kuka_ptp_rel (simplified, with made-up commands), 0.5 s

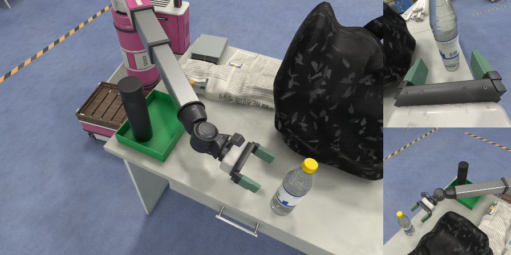R joints -39 89 238 305 78 -37 99, 831 854 125, 25 96 -14, 97 -25 0, 94. Camera 1193 777 720, -59 -20 -78, -30 95 -1

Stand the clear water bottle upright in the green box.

PTP_REL {A1 -1.42, A2 0.14, A3 21.2, A4 20.2, A5 -0.64, A6 1.33, A7 0.77}
GRIP(81.1)
